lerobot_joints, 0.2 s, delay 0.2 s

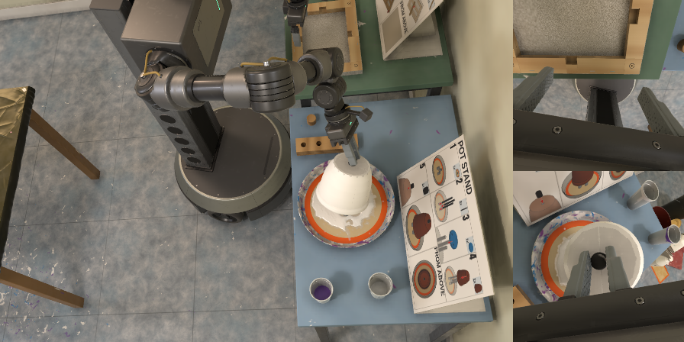R joints 119 13 -134 105 -78 -8 -2, 592 -302 232, 38 -52 -77, -15 -85 50, 20. L joints 108 21 -97 138 -77 11 -152, 361 139 214, 0 0 -100, 0 -100 0, 110. Torso joints 708. Camera 660 -912 1549, -23 37 -90, 97 21 -16
{"right_j1.pos": 118.6, "right_j2.pos": 13.1, "right_j3.pos": -134.1, "right_j4.pos": 105.2, "right_j5.pos": -78.4, "right_j6.pos": -8.2, "right_j7.pos": -2.2, "right_grip.pos": 18, "left_j1.pos": 108.2, "left_j2.pos": 20.7, "left_j3.pos": -96.9, "left_j4.pos": 138.3, "left_j5.pos": -77.0, "left_j6.pos": 11.0, "left_j7.pos": -152.1, "left_grip.pos": 100, "t1.pos": 708.4}

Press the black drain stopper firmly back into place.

{"right_j1.pos": 119.6, "right_j2.pos": 12.0, "right_j3.pos": -136.2, "right_j4.pos": 108.1, "right_j5.pos": -76.9, "right_j6.pos": -10.3, "right_j7.pos": 1.3, "right_grip.pos": 0, "left_j1.pos": 108.1, "left_j2.pos": 20.6, "left_j3.pos": -96.9, "left_j4.pos": 138.3, "left_j5.pos": -77.1, "left_j6.pos": 10.9, "left_j7.pos": -152.1, "left_grip.pos": 100, "t1.pos": 709.1}
